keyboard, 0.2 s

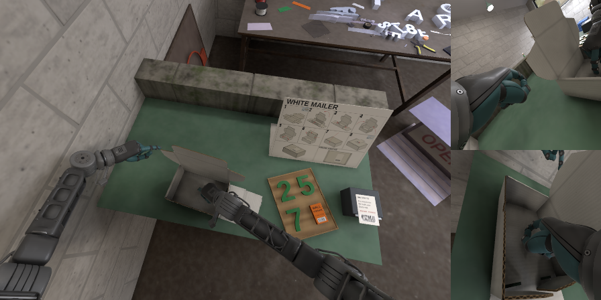R -66 865 151, 1 100 -2, -68 3 73, 0, tips 33 78 94, 29 109 121, 5 40 64, -10 38 59. L -331 749 311, 33 91 24, -74 41 -53, 0, tips 33 -78 95, 29 -110 122, 5 -40 64, -10 -38 59. Base. Head -5 66. Camera 1738, 0 91 41, 100 0 0

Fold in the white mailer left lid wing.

L> d28 f1 s13 q1
